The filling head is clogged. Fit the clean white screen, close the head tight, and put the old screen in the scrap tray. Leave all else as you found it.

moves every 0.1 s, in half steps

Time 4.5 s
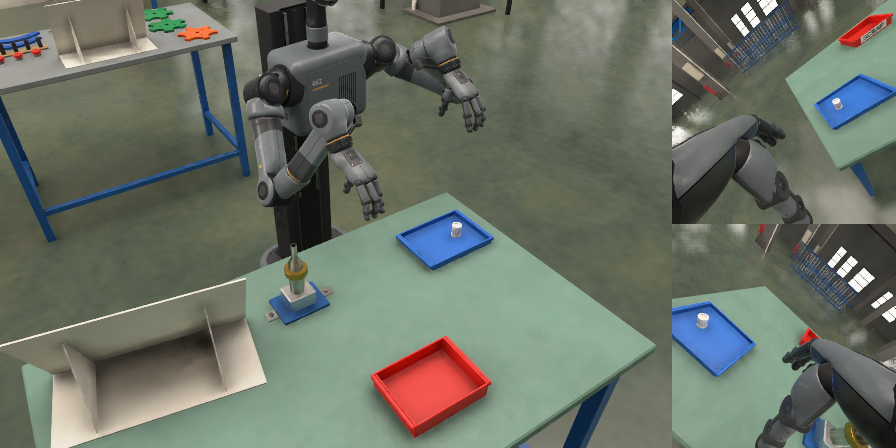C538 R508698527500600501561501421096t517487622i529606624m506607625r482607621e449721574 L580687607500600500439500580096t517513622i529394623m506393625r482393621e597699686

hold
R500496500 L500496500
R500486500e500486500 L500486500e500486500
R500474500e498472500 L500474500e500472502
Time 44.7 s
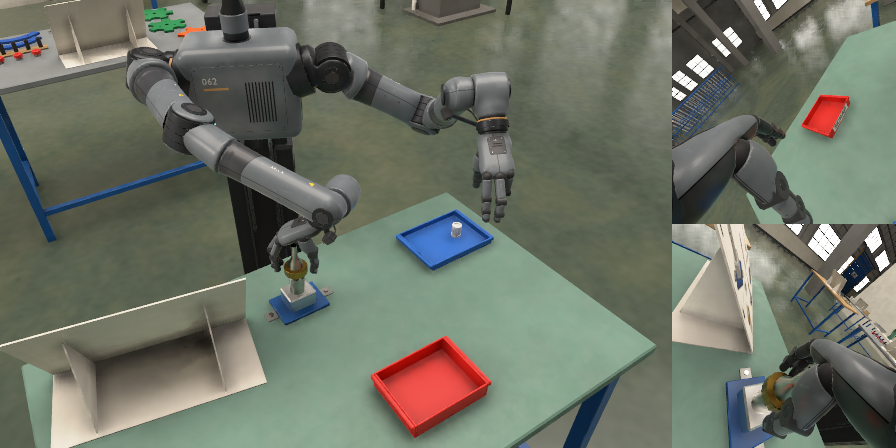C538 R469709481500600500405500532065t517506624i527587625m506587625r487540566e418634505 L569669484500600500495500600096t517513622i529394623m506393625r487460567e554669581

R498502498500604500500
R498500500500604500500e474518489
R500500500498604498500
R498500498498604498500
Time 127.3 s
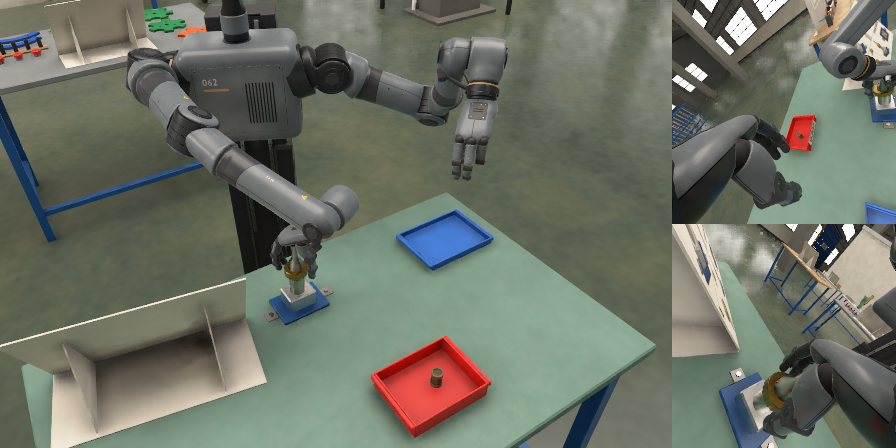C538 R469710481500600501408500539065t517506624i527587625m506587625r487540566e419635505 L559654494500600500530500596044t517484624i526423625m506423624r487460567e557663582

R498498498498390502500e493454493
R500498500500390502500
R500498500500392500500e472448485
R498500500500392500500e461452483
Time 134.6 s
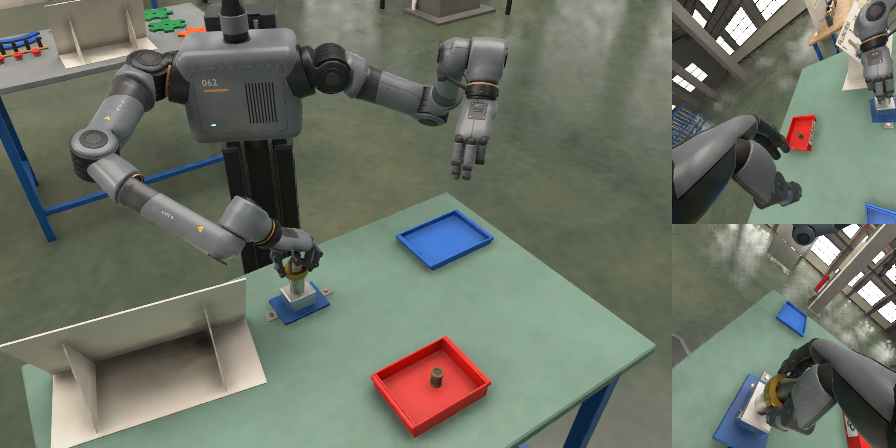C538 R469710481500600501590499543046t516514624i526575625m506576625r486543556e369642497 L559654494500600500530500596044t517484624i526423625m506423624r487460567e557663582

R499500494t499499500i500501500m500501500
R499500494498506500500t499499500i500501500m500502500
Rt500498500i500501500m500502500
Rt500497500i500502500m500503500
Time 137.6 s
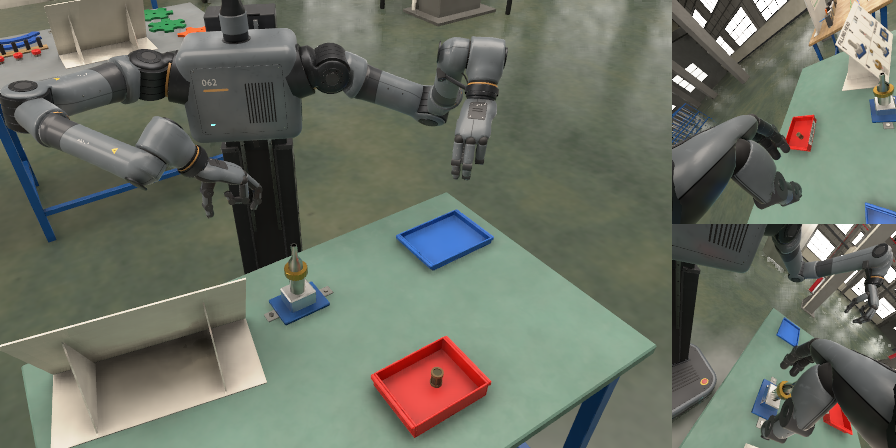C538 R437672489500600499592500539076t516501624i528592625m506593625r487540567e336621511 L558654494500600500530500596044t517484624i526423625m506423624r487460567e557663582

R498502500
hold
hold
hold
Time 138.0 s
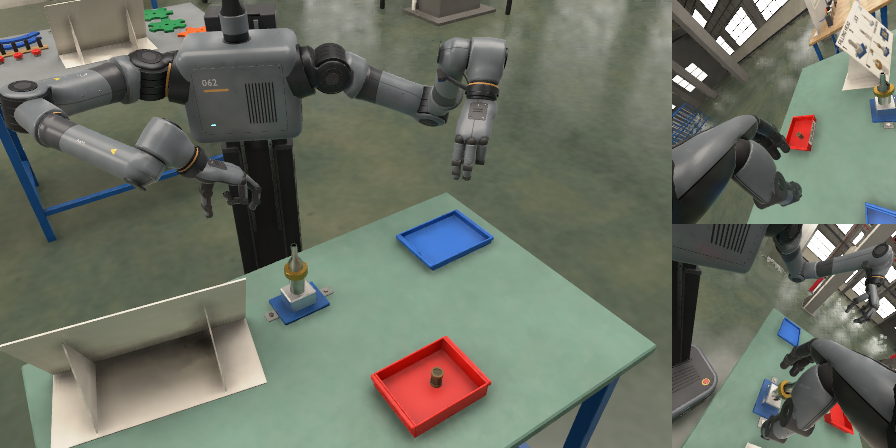C538 R436672489500600500592500539076t516501624i528592625m506593625r487540567e336621511 L559654494500600500530500596044t517484624i526423625m506423624r487460567e557663582

hold
hold
hold
hold
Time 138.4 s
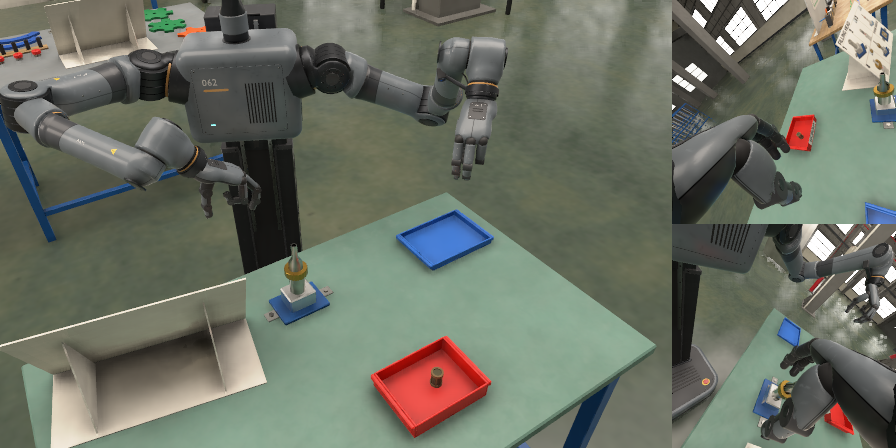C538 R436672489500600500592500539076t516501624i528592625m506593625r487540567e336621511 L559654494500600500530500596044t517484624i526423625m506423624r487460567e557663582

hold
hold
hold
hold
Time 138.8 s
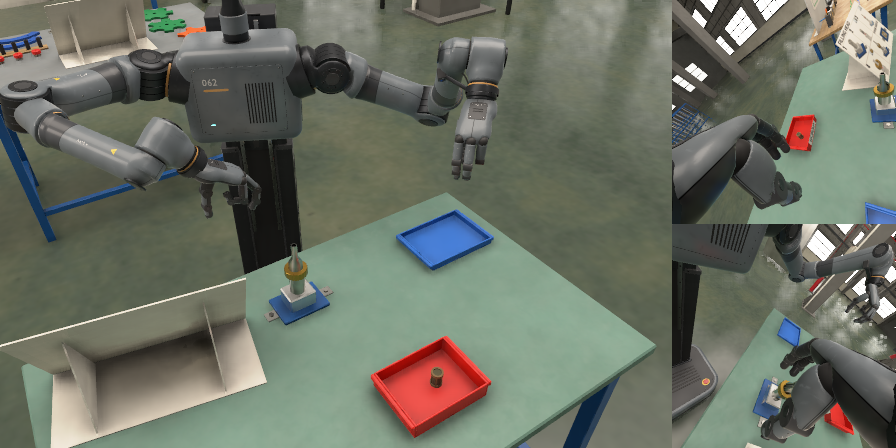C538 R436672489500600500592500539076t516501624i528592625m506593625r487540567e336621511 L559654494500600500530500596044t517484624i526423625m506423624r487460567e557663582

done
